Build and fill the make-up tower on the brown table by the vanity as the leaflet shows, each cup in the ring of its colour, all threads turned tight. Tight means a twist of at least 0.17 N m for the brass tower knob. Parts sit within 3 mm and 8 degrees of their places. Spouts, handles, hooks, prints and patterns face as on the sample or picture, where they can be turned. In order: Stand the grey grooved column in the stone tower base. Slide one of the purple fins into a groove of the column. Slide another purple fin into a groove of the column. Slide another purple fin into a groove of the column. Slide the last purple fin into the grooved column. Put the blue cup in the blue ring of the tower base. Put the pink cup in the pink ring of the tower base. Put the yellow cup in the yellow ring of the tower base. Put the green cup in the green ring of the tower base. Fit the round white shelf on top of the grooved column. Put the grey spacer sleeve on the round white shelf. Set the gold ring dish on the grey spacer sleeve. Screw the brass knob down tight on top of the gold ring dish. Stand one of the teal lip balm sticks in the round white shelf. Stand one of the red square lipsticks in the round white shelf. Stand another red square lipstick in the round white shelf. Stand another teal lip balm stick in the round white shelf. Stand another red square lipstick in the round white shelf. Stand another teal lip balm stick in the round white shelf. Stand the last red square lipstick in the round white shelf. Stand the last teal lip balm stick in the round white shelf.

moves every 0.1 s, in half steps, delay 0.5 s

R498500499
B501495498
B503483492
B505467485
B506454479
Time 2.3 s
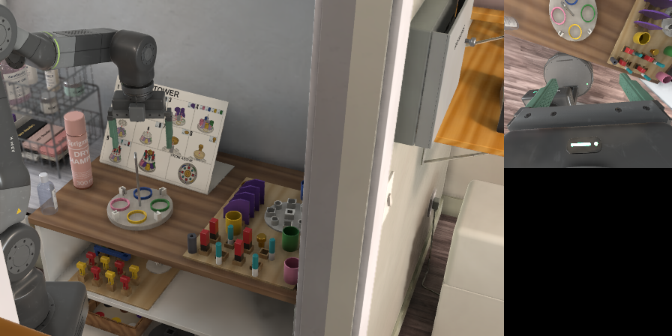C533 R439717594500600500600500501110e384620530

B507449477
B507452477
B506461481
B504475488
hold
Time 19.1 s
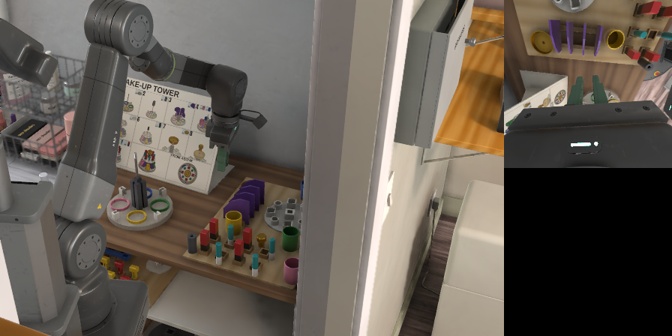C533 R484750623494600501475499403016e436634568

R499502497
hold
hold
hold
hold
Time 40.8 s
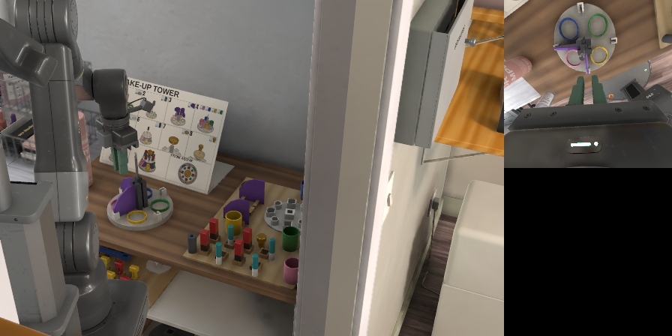C533 R421746618500600500567500426013e407624553

R586522521500536500500
R586530521500536500500
R585532518501536498500
R585532518501536498500
R585532518501536498500
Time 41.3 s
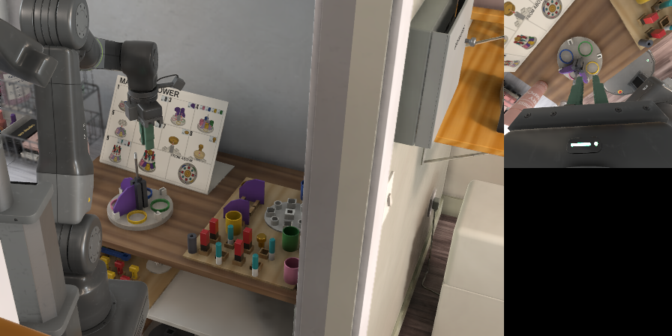C533 R439733622500600501545501411016e412623549

R584534520500536500500
R582536520500534500500
R583536518501534498500
R585538518501536498500
R583542518500536500500
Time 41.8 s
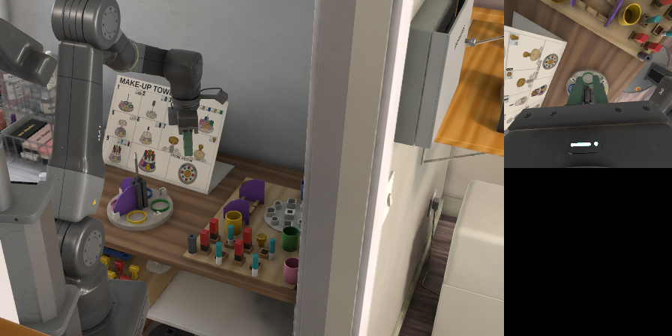C533 R464742628500600500511500401016e423628563

R575548517500532500500
R562548515501526498500
R540540507501516498500
R516530501501508498500
R504514499
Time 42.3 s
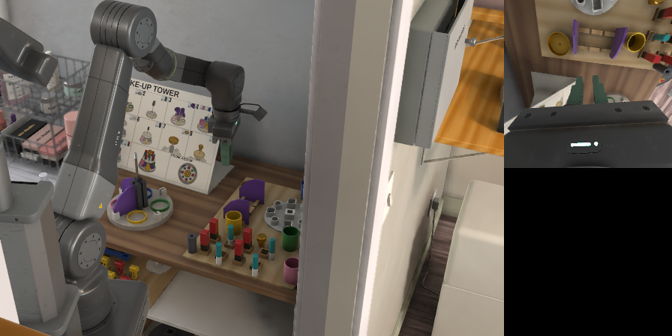C533 R490754635499600500473500404016e440641578

hold
R498498499
hold
hold
hold
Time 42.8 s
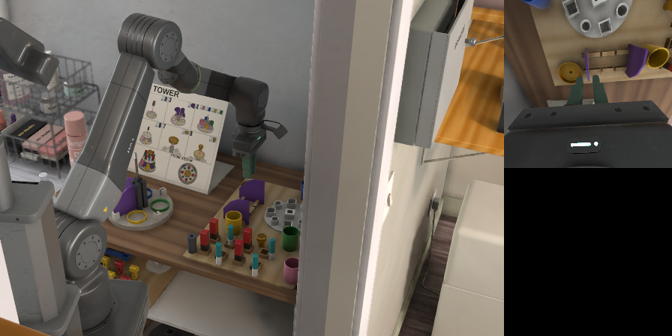C533 R500764637500600500460500408016e448648584

hold
R496498499
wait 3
R497508497
R497520497
R499528497
R500530500
R499528497
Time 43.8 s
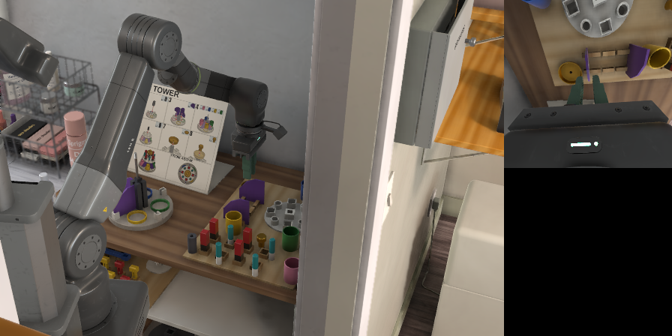C533 R500764637500600500460500408016e448649585

R497524497
R498512499
R498502499
hold
R499498497500500500484
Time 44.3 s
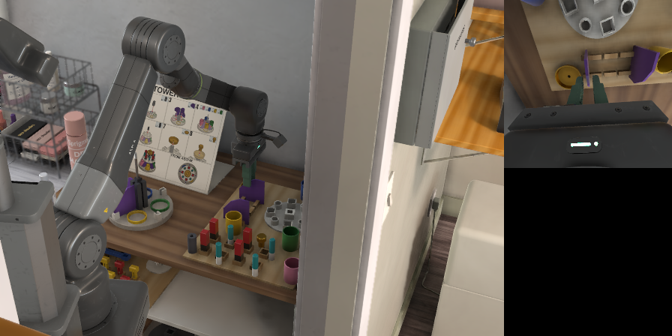C533 R499771637500600500460500408016e449651587

hold
hold
hold
hold
hold
R498486499
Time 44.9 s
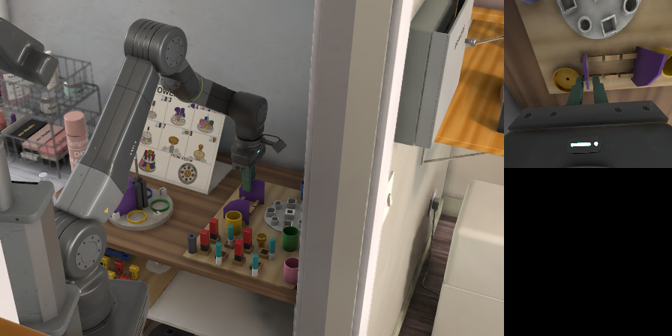C533 R499774637500600500460500408016e450653588

R496472499
R491462497500492500500
R485458495500482500500
R477462492500474500500
R472468490500466500500
R470474490500464500500
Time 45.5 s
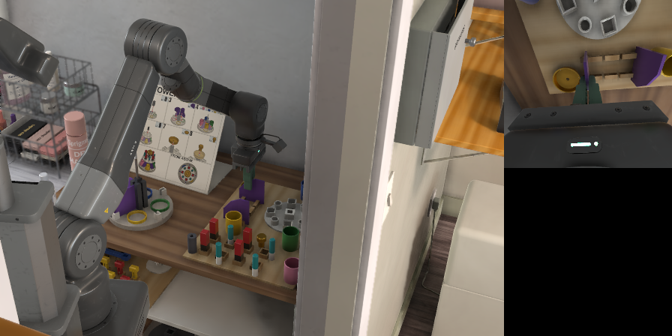C533 R500773637500600500460500408003e450652588

R470476490500464500500
R470478490500464500500
R468482489500464500500
R470482490500464500500
R470484490500464500500
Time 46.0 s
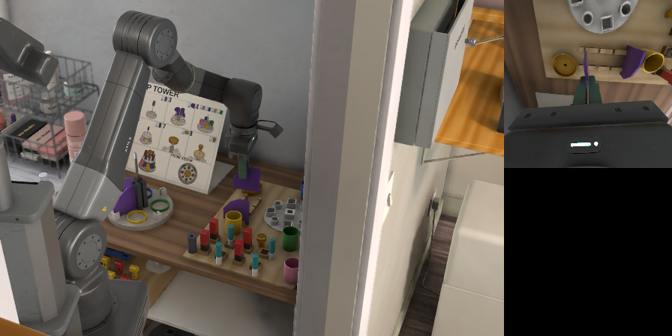C533 R495763636500600500478500402003e445646583

R470484490500462500500
R470486490499462502500
R470486490500464500500
R470486488500464500500
R470486490500464500500
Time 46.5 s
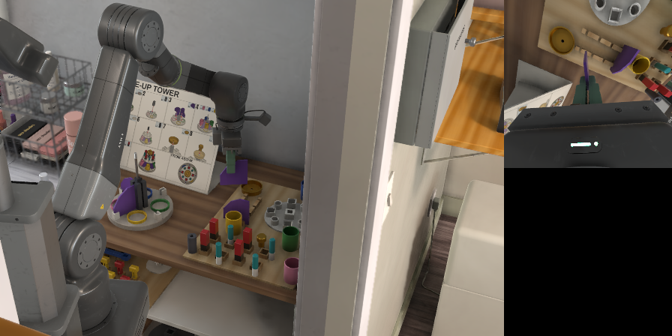C533 R487758633500600500514500401003e439641579

R470488490500464500500
R470488490500464500500
R470486488500464500500
R470488490500464500500
R470488490500464500500
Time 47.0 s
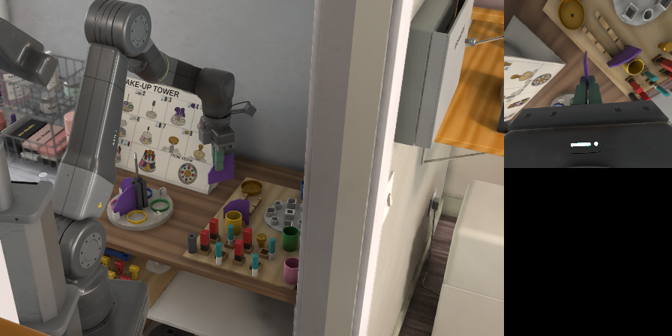C533 R479754630500600500548500412003e434636574

R470488488500464500500
R470490488500464500500
R470490490500464500500
R470490490500464500500
R470490490500464500500
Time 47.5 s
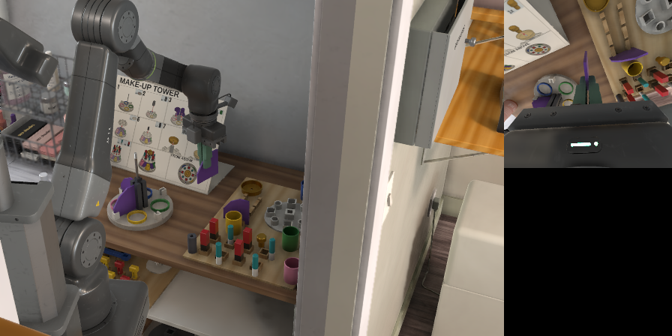C533 R470751628500600500578500437003e428632569

R472490490500464500500
R470490490500464500500
R470490490500462500500
R472490488500462500500
R470492488499464502500
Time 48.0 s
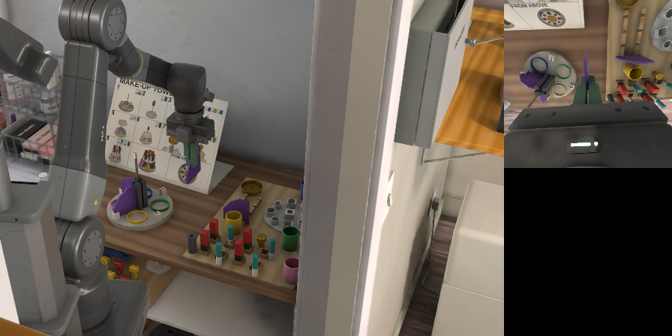C533 R462748625500600500595500468003e423629565

R470492490499464502500
R472494490500464500500
R470494490500464500500
R470494490500464500500
R470496490500464500500
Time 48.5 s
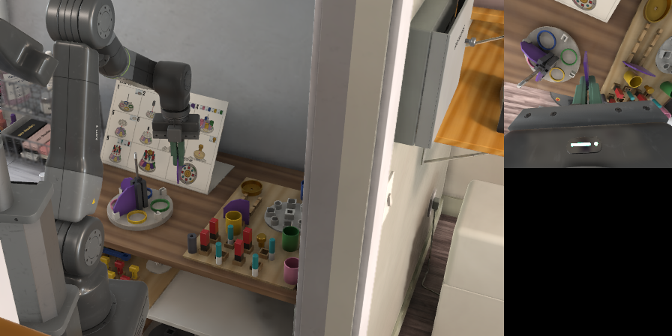C533 R454746622500600500600500504003e419627560

R472498490502464501500
R474500491502466501500
R474502489500468500500
R477504492500472500500
R481508494500476500500
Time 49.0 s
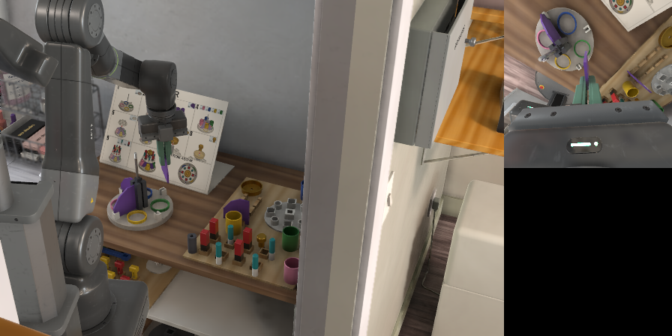C533 R446744620500600500594500535003e416626557

R486514493500482500500
R491516495500490500500
R496510499500496500500
R498504499
hold
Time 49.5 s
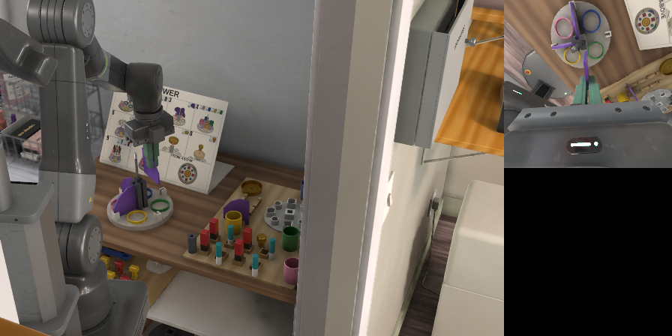C533 R439745618500600500577500564003e413624554

hold
hold
hold
hold
R503500499
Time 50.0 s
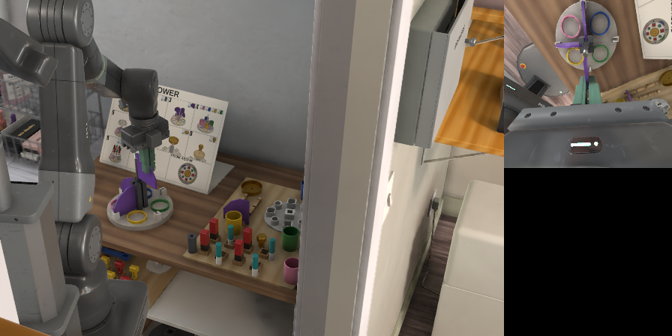C533 R437748617500600500572500569003e413625555

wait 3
R501508498
R501516498
R501516498
R500514500
R500518500
R498526499
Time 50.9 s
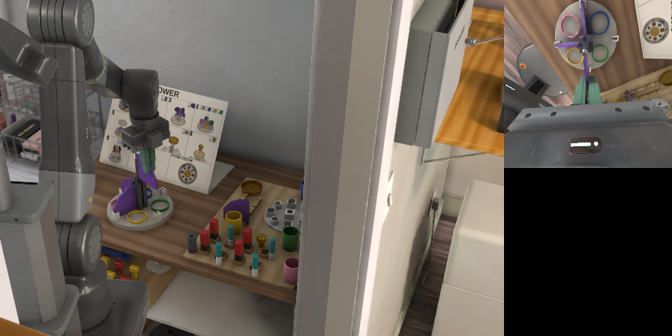C533 R437748617500600500572500569003e413625556

R497540501
R497550501
R498550499
R499540497
R500526500
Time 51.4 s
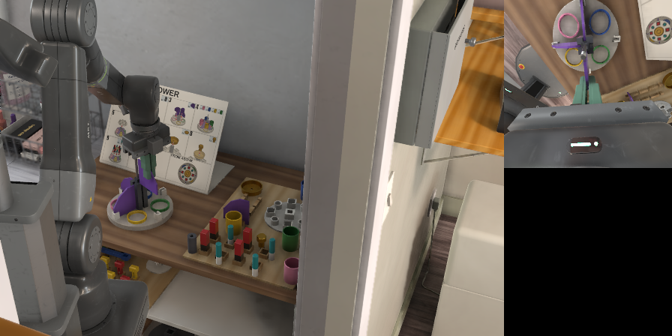C533 R437754617500600500572500569003e414627560

R500516500
R499516497
R499520496
R501518498
R501514498
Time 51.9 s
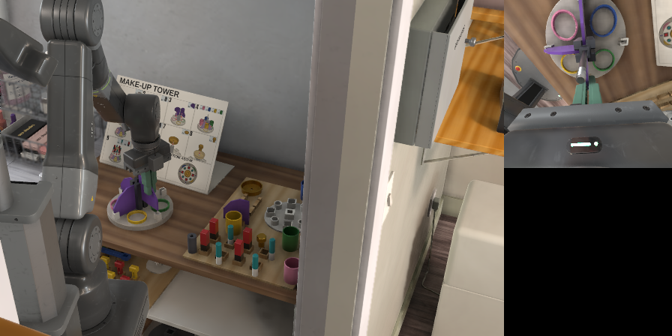C533 R437766618500600500572500569003e415631571

hold
hold
hold
R501500498500500500510
hold
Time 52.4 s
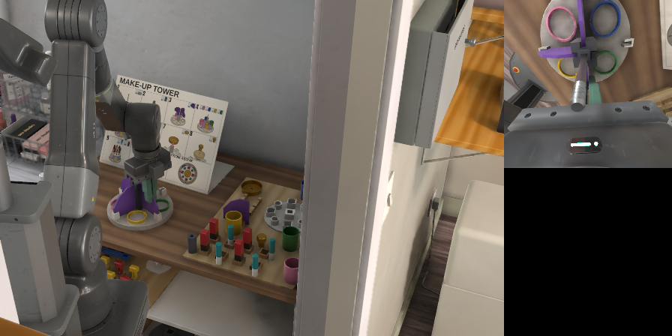C533 R437771618500600500572500569003e416634575

hold
hold
hold
hold
hold
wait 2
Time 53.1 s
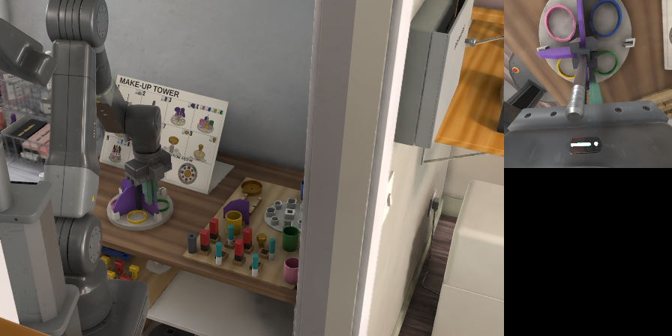C533 R437772617500600500572500569013e416634575

hold
hold
hold
R498486499
R498474499
R501466498
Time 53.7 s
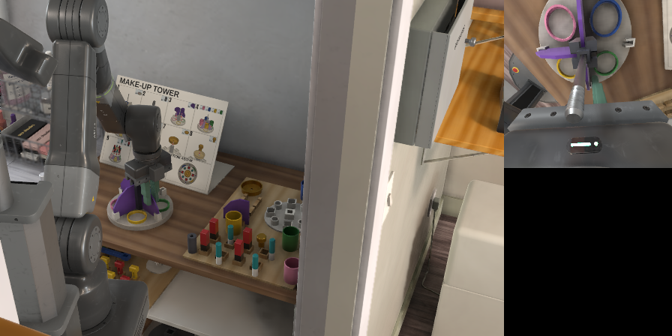C533 R437772617500600500572500569013e416634575

R501464498
R505458498500498500500
R515454499500496500500
R541458497500492500500
R568466494500486500500
R587476494500482500500
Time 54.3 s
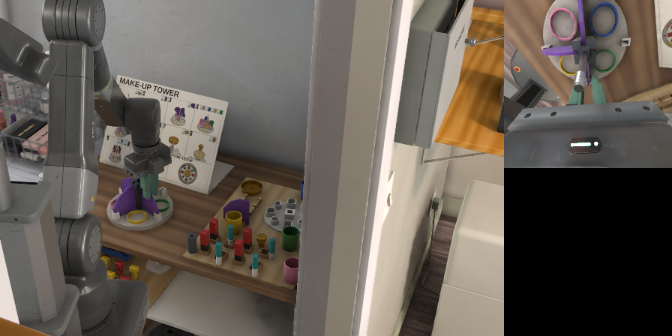C533 R437765617500600500572500569013e415630569

R597486495500480500500
R599496494500478500500
R600502492501478498500
R599508494501478498500
R597514493499480497500
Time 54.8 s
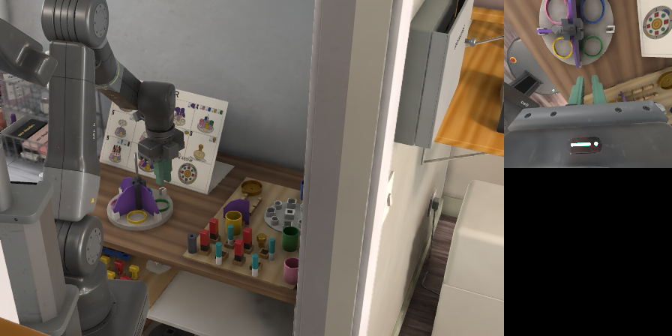C533 R451755617500600500564500576013e420628562

R585524493499482497500
R567532495500486500500
R541532497500492500500
R518528498501496498500
R503514499
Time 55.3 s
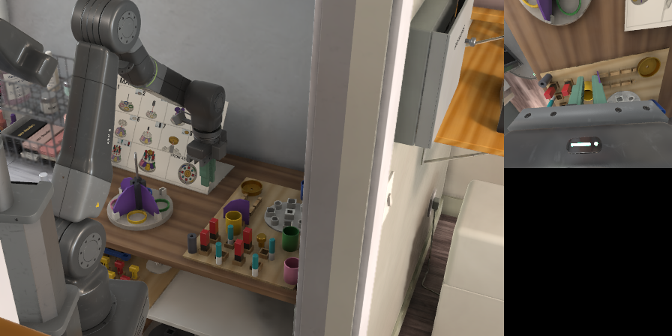C533 R479756615500600500547500588013e434633567

R499504497
hold
hold
R498498499
hold
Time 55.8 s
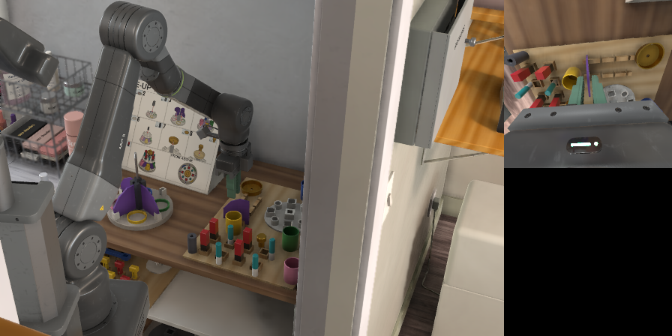C533 R490764615500600500540500591013e442638572

hold
R496496499
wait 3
R498510499
R498522499
R499528497
R499530497
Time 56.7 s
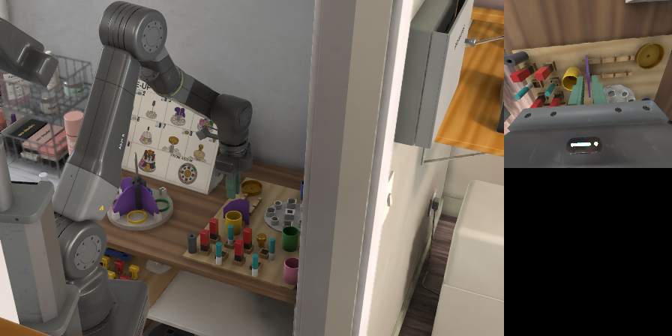C533 R490764615500600500541500591013e442638572

R499528497
R498524499
R498512499
hold
R499498497
R499498497500498500487
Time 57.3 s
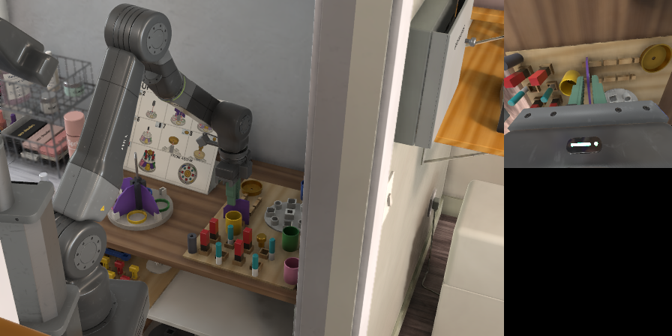C533 R490771614500600500541500591013e445641576

hold
hold
hold
hold
hold
hold
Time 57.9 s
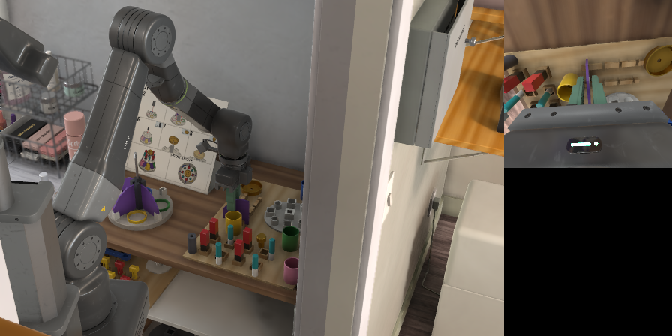C533 R490773614500600500540500592013e446642577

hold
R498486499
R498472499500502500500
R494456500500506500500
R489444502500510500500
R478444507500520500500
R469450511500530500500
R466460512500536500500
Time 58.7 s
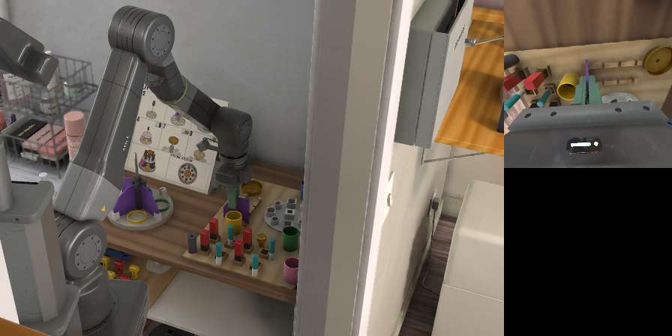C533 R490772615500600500540500592003e445642577

R466468512500536500500
R464474513500536500500
R464476511500536500500
R466478512500534500500
R466482512500534500500
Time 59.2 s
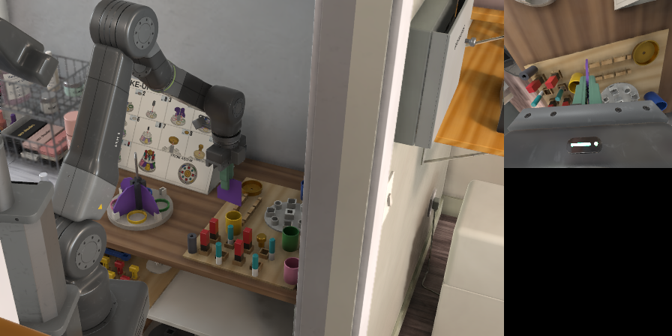C533 R485758617500600500557500582003e438635570

R466482512500536500500
R464482511502536501500
R464484513502536501500
R466486514500536500500
R466488512500536500500
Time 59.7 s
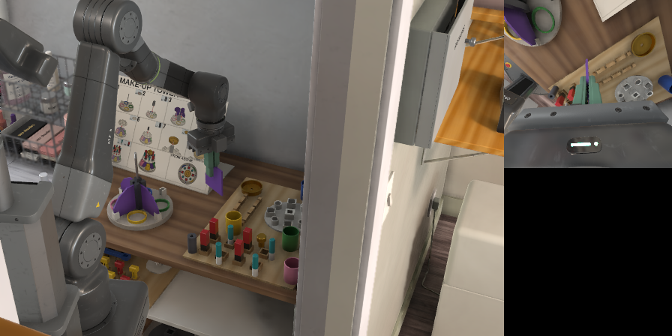C533 R475752620500600500581500558003e432632567

R466488512499534502500
R466488512499534502500
R466488512500536500500
R466488512500536500500
R466488512502536501500
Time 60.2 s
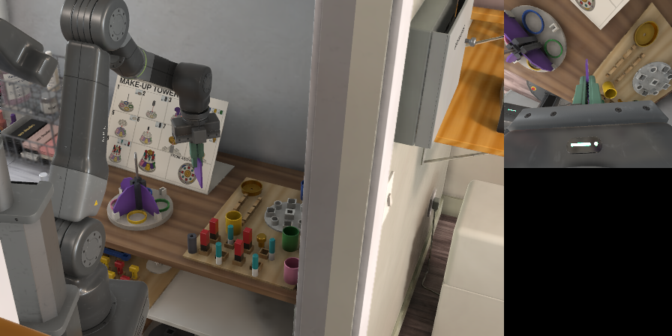C533 R465747625500600500597500523003e425630565

R466490512502536501500
R464492511500534500500
R466492512500534500500
R466492512500536500500
R466496512500536500500
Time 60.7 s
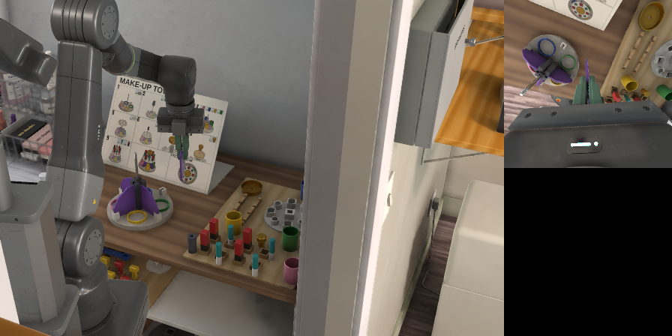C533 R457745628500600500600500492003e422629564

R466498512500536500500
R466500512502534501500
R469504511502532501500
R473510510500528500500
R478514507499524502500
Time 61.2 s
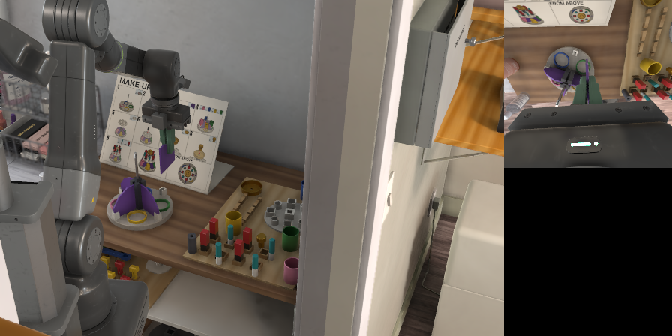C533 R446743632500600500590500456003e417628564

R484518505500516500500
R491522501500510500500
R496514501
hold
hold
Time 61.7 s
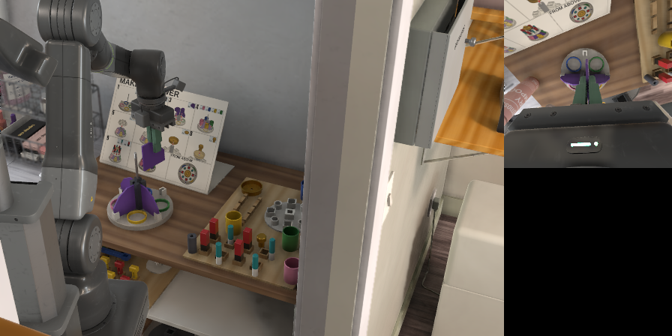C533 R438745635500600500573500432003e414629566

hold
hold
R501500498
R501500496
hold
hold
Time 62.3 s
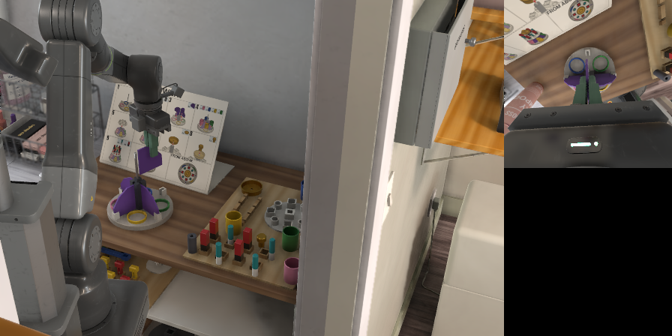C533 R437748636500600500570500429003e414630569

hold
R501508498500502500500
R500516500
R500516500
R500514500
R501518498
R499526497
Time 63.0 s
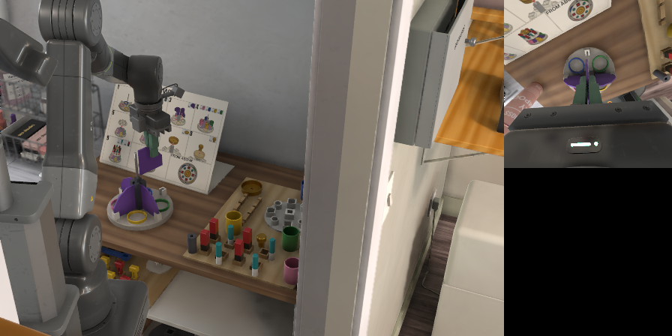C533 R438749636500600500570500428003e414630569

R497540497
R498550495
R499548497
R499540497
R499526497
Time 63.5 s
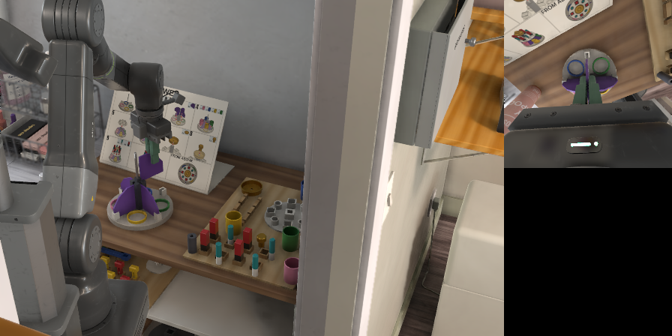C533 R438754636500600500569500428003e415632572

R499516497
R501516498
R501520498
R500518500
R500512500
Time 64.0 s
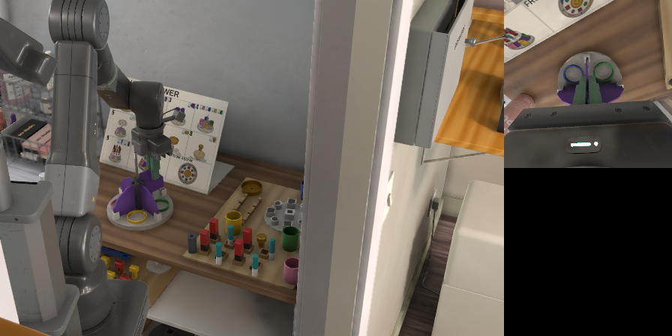C533 R437766636500600500569500428003e415636580

R501504498
hold
hold
hold
R498500499501500498510
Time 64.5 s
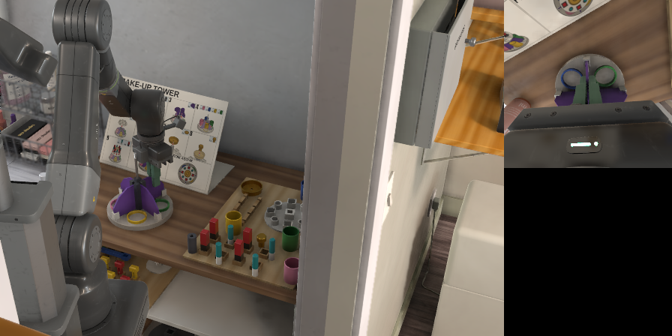C533 R437771636500600500569500428003e416639583

hold
hold
R501500498
hold
hold
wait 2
